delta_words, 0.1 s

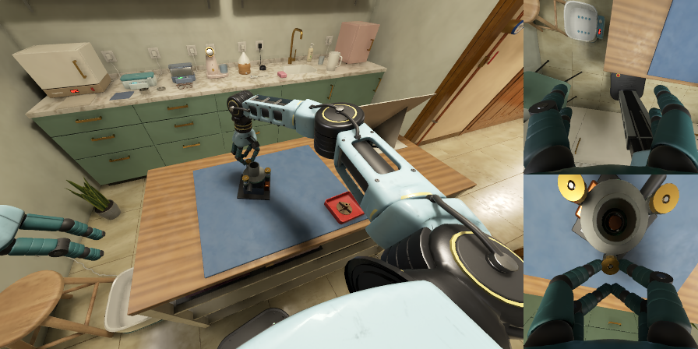R -62 463 527, 0 100 0, -83 0 -56, 17, tips 18 -17 131, 19 17 131, -19 6 127, -19 -6 127. L -329 283 81, 0 100 0, 88 0 47, 112, tips 19 66 131, 19 -66 131, -19 -66 131, -19 66 131. Base. Head -28 47. Camera 578, 0 73 69, 100 0 0

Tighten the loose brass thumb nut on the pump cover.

R right 10 away 3 cw 31 close 15t500513495i500480492m500493496r500507497 B500500500 E501500
